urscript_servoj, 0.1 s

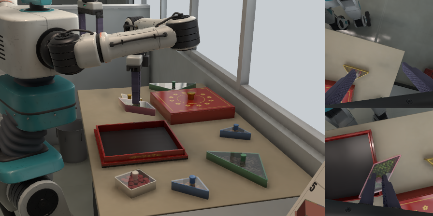R joints 101 32 -97 118 -82 85 -53, 368 -94 119, 0 0 -100, 68 73 0, 17. L joints -24 135 33 106 129 -81 35, 412 297 255, 0 0 -100, 0 100 0, 128. Torso joints 376. Base. Camera -420 -1229 593, 59 73 -35, 78 -62 2
servoj([1.7688, 0.5660, -1.6930, 2.0532, -1.4304, 1.4763, -0.9241]) # right
rq_move(221) # right
servoj([-0.4190, 2.3543, 0.5746, 1.8426, 2.2561, -1.4059, 0.6038]) # left
rq_move(0) # left
set_torso([0.376])
set_base([0.000, 0.000, 0.0000])

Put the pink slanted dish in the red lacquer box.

servoj([1.7823, 0.6769, -1.7233, 2.0892, -1.4384, 1.4698, -0.7571]) # right
rq_move(255) # right
servoj([-0.4237, 2.3525, 0.5707, 1.8501, 2.2495, -1.3958, 0.6075]) # left
set_torso([0.380])
